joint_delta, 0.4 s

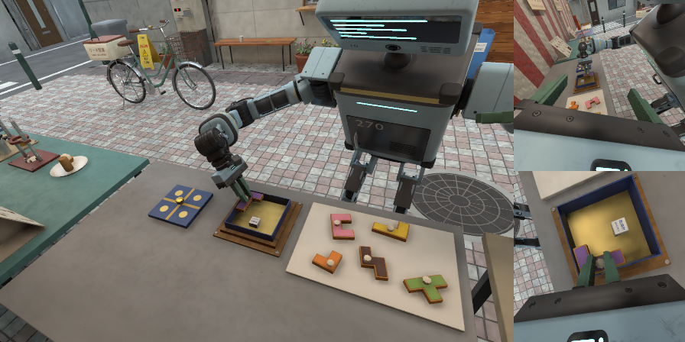R joints 88 55 -48 91 -81 89 -62, 539 -294 63, -1 50 -86, 100 4 1, 17. L joints 53 68 18 131 -39 66 -54, 338 225 347, 11 -97 -23, -90 0 -43, 110. Torso joints 345. Camera 1006 155 651, -61 -51 -61, -57 81 -11

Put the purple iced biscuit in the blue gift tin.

R490500498499496491494496
